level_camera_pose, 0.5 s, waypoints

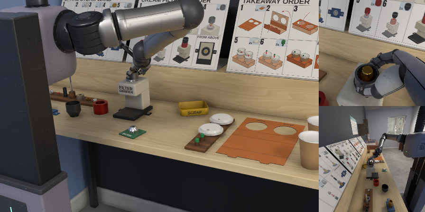R -124 444 1560, -56 74 37, 56 0 83, 40, tips 12 13 104, 20 65 105, 5 66 105, -9 34 53. Base. Camera 603, -2 35 94, 100 5 0
R469611640444574537556500583040t500500500i500500500m500500500r500500500 B500500500

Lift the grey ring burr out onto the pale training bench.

R469602640444574537556500583025t502521496i499489498m500489497r500500498
